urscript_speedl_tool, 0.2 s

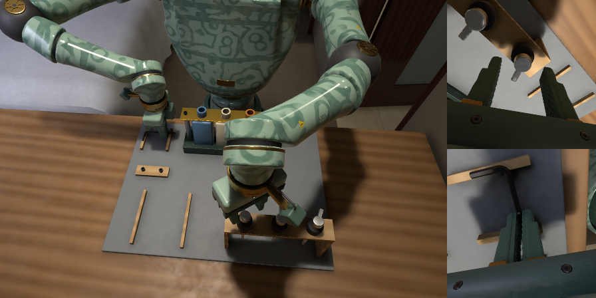R -186 667 534, 1 100 1, 8 -1 100, 5. L 36 506 216, 0 100 0, -88 1 -47, 46. Base. Camera 695, -1 82 58, 100 1 0

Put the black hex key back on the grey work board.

speedl(in_tool([-0.003, 0.000, -0.003, 0.00, 0.00, 0.00]), a=5) # right
rq_move(198) # right
speedl(in_tool([0.000, 0.000, 0.000, 0.00, 0.00, 0.00]), a=5) # left
rq_move(148) # left
set_base([0.000, 0.000, 0.00])
